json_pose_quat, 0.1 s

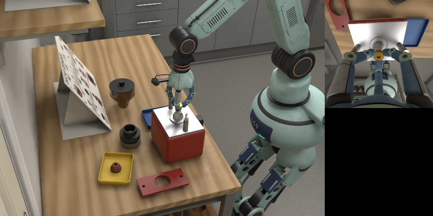R 425 -14 205, 0 -1 -100, -56 -83 1, 20, tips 0 -19 146, 16 9 146, -15 9 146. Base. Camera 895 928 1002, -31 -73 -61, -92 38 2
{"arm": {"position": [0.425, -0.014, 0.205], "rotation": [0.004, 0.957, -0.291, 0.002], "gripper": 0.020, "thumb": [0.000, -0.019, 0.146], "index": [0.016, 0.009, 0.146], "middle": [-0.015, 0.009, 0.146]}, "base": [0.000, 0.000, 0.000]}

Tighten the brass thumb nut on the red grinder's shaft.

{"arm": {"position": [0.426, -0.013, 0.205], "rotation": [0.004, 0.908, -0.419, 0.001], "gripper": 0.022, "thumb": [0.000, -0.021, 0.146], "index": [0.018, 0.010, 0.146], "middle": [-0.018, 0.010, 0.146]}}
